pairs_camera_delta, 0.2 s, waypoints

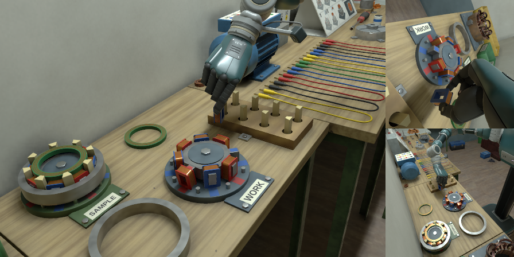R 59 -50 719, -26 76 59, -34 50 -80, 13, tips 15 27 124, 15 65 125, 7 44 68, -10 40 60, -21 40 55. Base. Camera 418, -6 -86 -51

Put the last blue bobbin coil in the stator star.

position x=+18 y=+6 z=-54 rotation rx=-0.8 ry=-10.3 rz=-7.0 grip=-13 thumb thumb_x=+2 thumb_y=+20 thumb_z=-6 index index_x=+3 index_y=-20 index_z=-7 middle middle_x=+0 middle_y=+0 middle_z=-3 ring ring_x=+0 ring_y=+1 ring_z=-3 little little_x=+0 little_y=+1 little_z=-2 | base forward=+0 left=+0 turn_left=+0.0
